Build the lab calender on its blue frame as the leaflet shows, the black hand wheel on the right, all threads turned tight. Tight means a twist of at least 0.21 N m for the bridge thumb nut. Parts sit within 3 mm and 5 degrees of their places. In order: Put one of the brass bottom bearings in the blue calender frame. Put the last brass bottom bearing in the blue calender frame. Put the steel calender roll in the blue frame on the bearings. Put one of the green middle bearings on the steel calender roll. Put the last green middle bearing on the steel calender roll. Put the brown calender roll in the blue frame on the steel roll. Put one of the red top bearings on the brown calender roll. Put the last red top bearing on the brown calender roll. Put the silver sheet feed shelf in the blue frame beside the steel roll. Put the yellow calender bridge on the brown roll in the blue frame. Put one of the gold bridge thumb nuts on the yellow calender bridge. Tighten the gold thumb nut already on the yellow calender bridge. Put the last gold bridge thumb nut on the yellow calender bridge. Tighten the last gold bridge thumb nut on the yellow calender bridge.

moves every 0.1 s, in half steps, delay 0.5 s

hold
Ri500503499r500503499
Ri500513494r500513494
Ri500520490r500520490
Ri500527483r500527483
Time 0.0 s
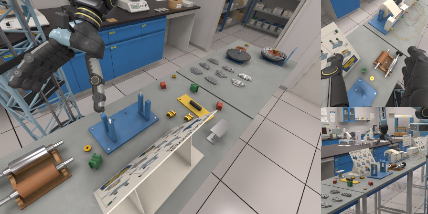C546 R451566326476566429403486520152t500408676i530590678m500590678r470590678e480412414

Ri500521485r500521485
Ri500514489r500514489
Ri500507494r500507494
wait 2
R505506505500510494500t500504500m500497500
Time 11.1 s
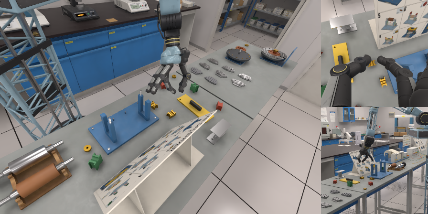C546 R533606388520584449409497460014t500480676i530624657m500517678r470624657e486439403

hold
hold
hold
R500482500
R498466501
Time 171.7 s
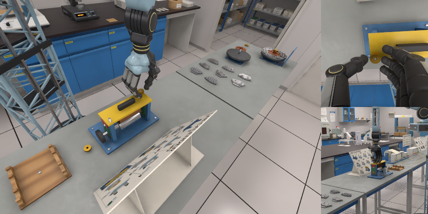C546 R494609388500600501423500436032t500472675i530527678m500527678r470527678e480425384

R499500502500464500500
R498500499500438500500
R498500499500410500500
R498500501498392501500
R498500501498388501500
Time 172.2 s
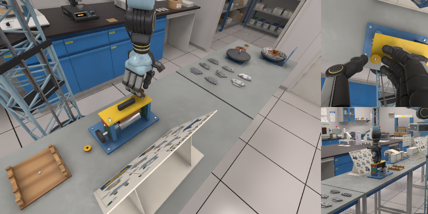C546 R494609388500600501443501418032t500472675i530527678m500527678r470527678e483424393

R498500499500390500500
R499500498500390500500
R498500499500390500500
R498500501500390500500
R498500499500390500500
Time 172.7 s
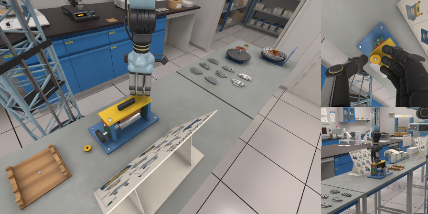C546 R493609389500600500510500400032t500472675i530527678m500527678r470527678e483424392

R499500498500390500500
R499500498500390500500
R500500500500388500500
R499500498498388501500
R501500498498390501500
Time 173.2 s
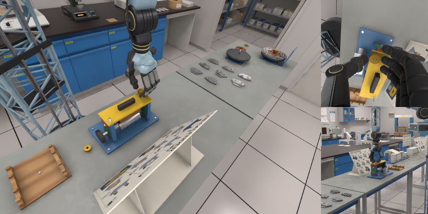C546 R493609388500600500589500454032t500472675i530527678m500527678r470527678e483424391

R501498498500390500500
R501498498500390500500
R499500498500390500500
R500500500498390501500
R502500501498390501500
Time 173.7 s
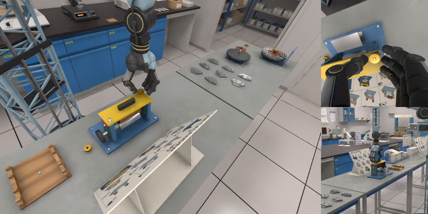C546 R493609388500600500587500550032t500472675i530527678m500527678r470527678e483424391

R502500501500390500500
R500500500500390500500
R499500498500390500500
R501500502500388500500
R502500501500388500500
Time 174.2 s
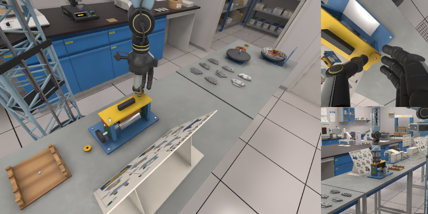C546 R493609388500600499506501600032t500472675i530527678m500527678r470527678e483424391

R500500500498390501500
R500500500498398501500
R501504504500434500500
R500508500500474500500e505508505
Re506506507
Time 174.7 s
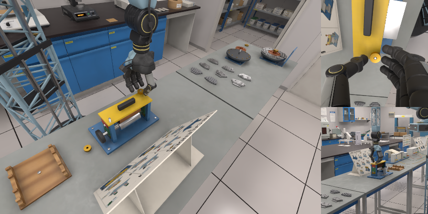C546 R494609388500600500419500559032t500472675i530527678m500527678r470527678e483424391

R500502500
hold
hold
Rt500500501i500499500m500498500r500499500
R500498500t500501500i500498500m500499500
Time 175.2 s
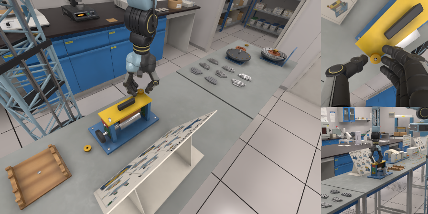C546 R494610388500600500400500503032t500472675i530527678m500527678r470527678e484425392

Rt500505499i500496499m500497499r500497499
Rt500510497i500495498m500495498r500495499
Rt500511496i500494498m500494498r500495498
Rt500509497i500494499m500493499r500495499
Rt500507498m500492498r500496499
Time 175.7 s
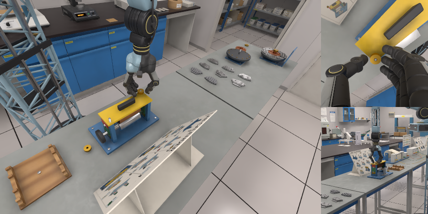C546 R494610388500600500400500504032t500472676i530526678m500527678r470527678e484425393

R500500500502508499500r500497500
R500500500502544499500i500498500m500491498r500498500
R498500499500586500500t500507498m500490498r500498500
R498500499500608500500
R498500501500612500500i500498500m500490498r500498500
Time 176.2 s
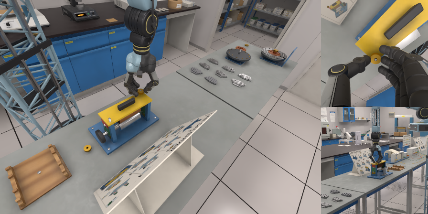C546 R494610388500600500400500504024t500479673i530519676m500526678r470521676e484425393

R498500499500612500500t500507498
R498502499500612500500
R498502501500612500500t500508498r500499500
R499502502502612499500i500499500m500490497
R499502502502612499500
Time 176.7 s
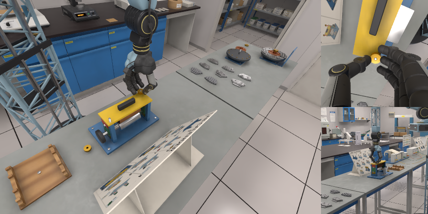C546 R494610388501600500420501560021t500480674i530516676m500524678r470518676e484425392

R499502502502612499500r500499500
R499502502500610500500
R499502504500610500500
R499502504502612499500
R501502504502612499500
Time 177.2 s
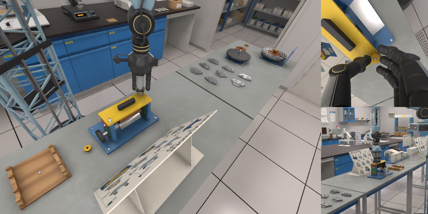C546 R493609387501600499508501600021t500480674i530515676m500524678r470516676e484425392

R501502504502610499500
R502502506502610499500
R503502505502612499500
R503502505500612500500
R503502505499612498500
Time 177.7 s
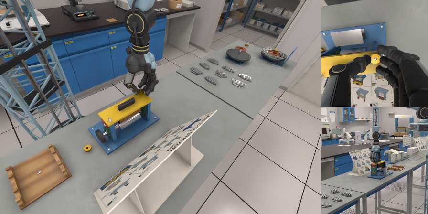C546 R493609387500600499588501547020t500480674i530514676m500524678r470515676e484425392

R505502505499610498500t500509498i500499500m500490497
R505502503501610498500
R506502500502610499500m500488497r500499500
R506502500500612500500
R506502500500612500500
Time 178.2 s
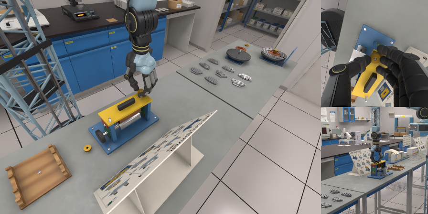C546 R493609388499600500587501451020t500480674i530514676m500524678r470515676e484425392

R504502499499612498500
R503502497499608498500i500498500m500486496r500499500
R503502497500596500500e506502517
R504502499500584500500e511504536
R504502499500582500500e507504519
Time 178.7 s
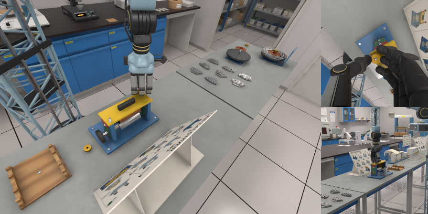C546 R493609389499600500507500400020t500481675i530513676m500525679r470515676e484425392

R504502499500594500500
R501502498500604500500
R501502498500610500500t500506498i500501500
R500504500500612500500t500505498m500490497
R499504498500612500500t500502499m500497499
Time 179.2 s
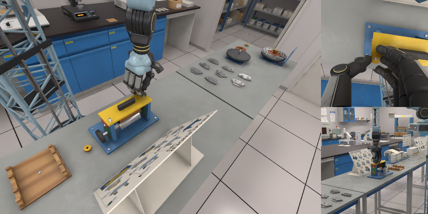C546 R493609389500600500429500429020t500482675i530512676m500525679r470514676e484425393

R499502498502602499500t500499500m500501500
R500500500500562500500r500501500
R501496502500512500500t500499500i500501500m500501500r500502500
R501496502500454500500t500499500
R500496500500412500500t500497500i500503500m500503500r500504500
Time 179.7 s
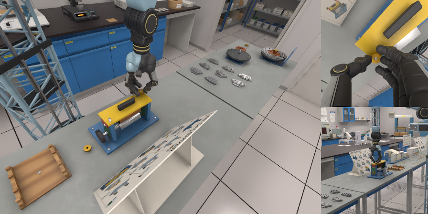C546 R494609388500600500401500517020t500481675i530512676m500525679r470514676e484425392

R499498498500392500500t500493500i500510501m500505499r500508501
R500500500500390500500t500493500i500512501m500503499r500509501
R499500502500408500500i500510501m500500499r500508501
R499500502500426500500t500496501i500506501m500498500r500505502
R499500502500436500500m500497500r500503501e493500479
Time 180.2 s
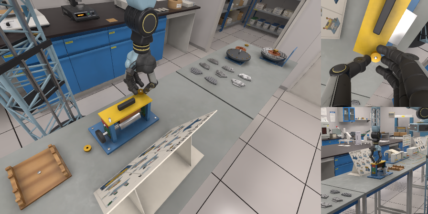C546 R494609388501600500406500533024t500479675i530513676m500527679r470515676e483424392

R501500502500444500500e499500504
R499500498500456500500e512500540
R501498502500464500500
R501500504498468501500
R499500498498468501500e501500504
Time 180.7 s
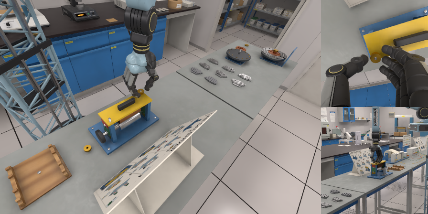C546 R494609388500600501412500453034t500472675i530526678m500529678r470526678e482424389

R499500496500468500500e503500512
R501500502500468500500
R499500504500448500500
R498500499500418500500
R498500499500396500500
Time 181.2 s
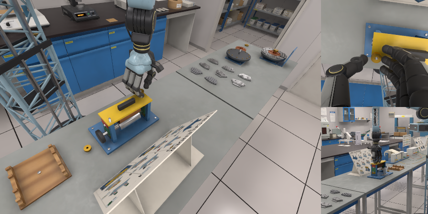C546 R494609389500600500435500424034t500471676i530526678m500528679r470527678e483424393

R498500501500390500500
R498500501500390500500
R498500499500390500500
R499500496500390500500
R499500498500390500500
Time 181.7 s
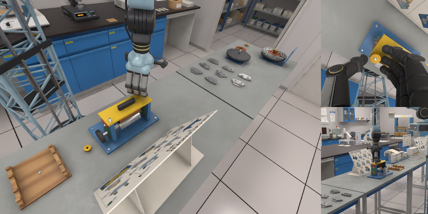C546 R493609388500600500481500402033t500471676i530526678m500527678r470527678e483424393

R500500500498390501500
R498500499498388501500
R498500499500388500500
R499498498500390500500
R499498498500390500500
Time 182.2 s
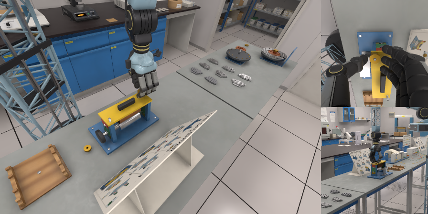C546 R493609388500600500572501431033t500471676i530526678m500527678r470527678e483424391

R499500498500390500500
R500500500500390500500
R501500498498390501500
R502500499498390501500
R502500499500390500500
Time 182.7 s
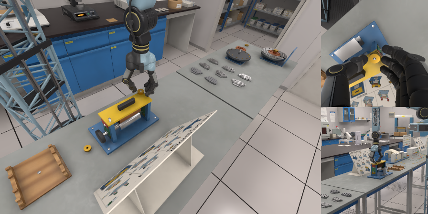C546 R493609388500600500597500523033t500471676i530526678m500527678r470527678e483424391

R502500499500390500500
R501500498500388500500
R501500502500388500500
R501500502498390501500
R500500500498390501500
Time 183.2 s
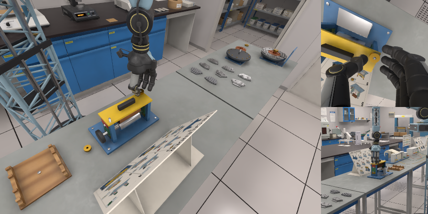C546 R493609388500600499534500594033t500471676i530526678m500527678r470527678e483424392

R500500500500390500500
R500500500500390500500
R500500500500390500500
R501502502500416500500
R501506502500460500500
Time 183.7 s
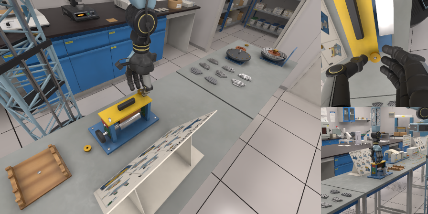C546 R494609388500600500439500579033t500471676i530526678m500527678r470527678e483424391

R500508500
hold
hold
hold
R500498500m500499500
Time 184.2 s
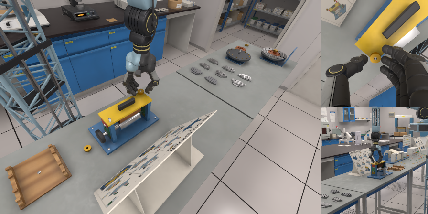C546 R494609388500600500400500505033t500471676i530526678m500527678r470527678e483424390

R500498500498500501500t500503499i500499500m500497499r500499500
R500498500t500501500m500498500
Rt500505500i500495500m500499500r500495500
hold
Rt500504500i500495500r500495500
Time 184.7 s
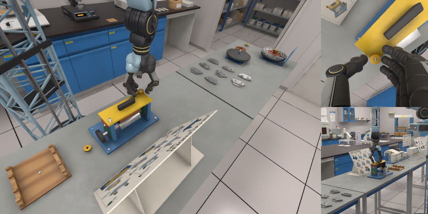C546 R494610388500600500400500504033t500471676i530526678m500527678r470527678e484425391

Rt500505500i500495500r500495500
Rt500505500i500496500r500495500
Rt500502499i500499500m500497499r500499500
Rt500506497i500499499m500494498r500499499
Rt500510495i500497498m500492497r500497498
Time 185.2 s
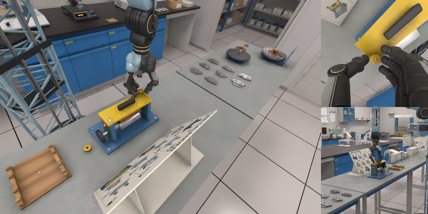C546 R494610388500600500400500504028t500475676i530522678m500527679r470523678e484425393

R500500500500508500500t500510496i500496498m500492498
R498500501500544500500t500510497i500496499m500491498r500496499
R498500499502586499500
R498500499502608499500
R498500499500612500500m500490498
R496500499500614500500t500509497i500499500r500499500
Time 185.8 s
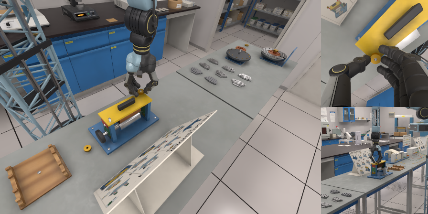C546 R494610388500600500400500504024t500479675i530517677m500526678r470518677e484425393

R496500501500614500500m500490497
R496500499500614500500i500499500
R496502501502614499500t500510497r500499500
R497502503502614499500i500499500
R497502503502612501500
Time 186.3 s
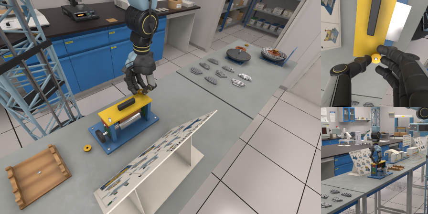C546 R494610388500600500426500567021t500481674i530514676m500525678r470514676e483425391

R497502503502612501500
R497502505502614499500t500506498i500502501m500493498r500502501
R500502506500614500500t500502500i500504502m500495499r500504502
R500502506500614500500r500504501
R502502506502614499500t500503499
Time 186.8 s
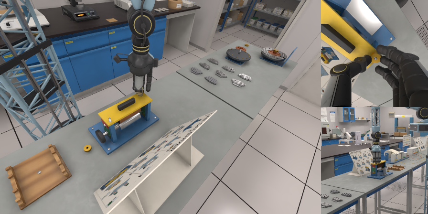C546 R493609387500600500517500599020t500481675i530513676m500524678r470513676e483425391

R501502504502612499500i500501500m500496499r500501500
R501502502502612499500m500497499
R503502503500614500500
R503502503500614500500
R503502503499614498500m500496499
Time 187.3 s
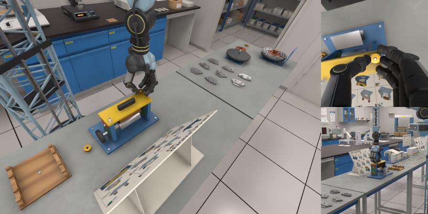C546 R493609388500600500592501539021t500479676i530515678m500524678r470516677e483425391

R502502501499614498500
R504502499500612500500
R504502499502612499500
R504502499500614500500
R502502499500614500500
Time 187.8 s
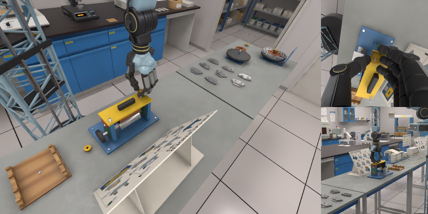C546 R493609388499600500583501444021t500479676i530516678m500524678r470517677e483425391

R502502499500614500500
R502502499499614498500e489500466
R501502498499612498500t500504499i500499500m500494499r500499500e484504444
R499502498502606499500t500505498i500499499m500493498e478506431
R499502498502598499500t500506498i500498499r500498499e478508431
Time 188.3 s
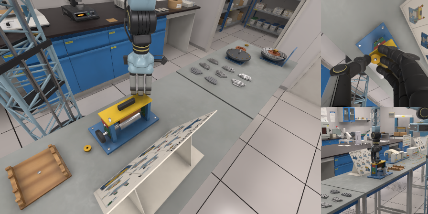C546 R493610388500600500497500400021t500479675i530516678m500524678r470517677e483425391

R500502500500594500500
R500502500500592500500
R500502500502592499500t500504499m500495499
R500502500502590499500t500501500m500498500e488508468
R500502500502590499500t500499500i500501500m500501500r500501500
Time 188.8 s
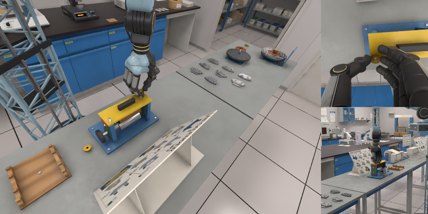C546 R494610388500600500415500447021t500480675i530516677m500524678r470516677e481425383

R501500502500566500500r500502500
R500496500500528500500t500499499i500502500
R498494499500480500500t500499500i500502500m500500499r500502501
R498494501500442500500t500496500i500504500m500503500r500504501
R501496502500420500500t500493501i500509501m500506500r500509501e505494517
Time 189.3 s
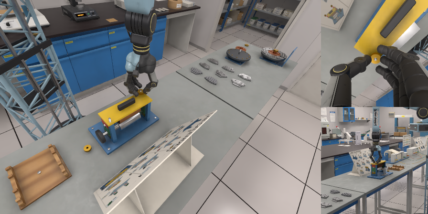C546 R494610388500600500403500525021t500480675i530514677m500525678r470515676e476427371

R502498501500412500500i500509501m500504500
R502500499500412500500i500507501m500501500r500506501
R500500500500412500500t500497500m500498499r500503500
R501500502500412500500m500497500r500502500
R499500502498412501500i500501500m500497500
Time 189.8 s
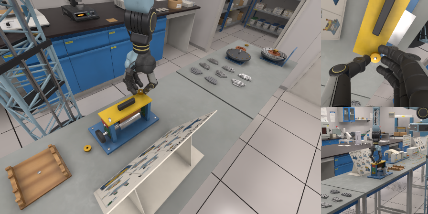C546 R493609388500600500406500535025t500478675i530517677m500527678r470518677e475426370

R498500501498412501500
R498500501500412500500e507494521
R500498500500412500500
R498500501500412500500e508496525
R499506502500434500500e506506509
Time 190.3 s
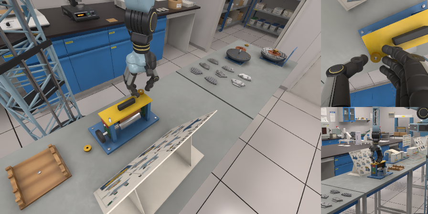C546 R494609388500600500409500459034t500471676i530526678m500529678r470526678e477425375

R498516501500468500500e503520481
R499516498e499518473
R501508498500500500500e497510482
hold
hold
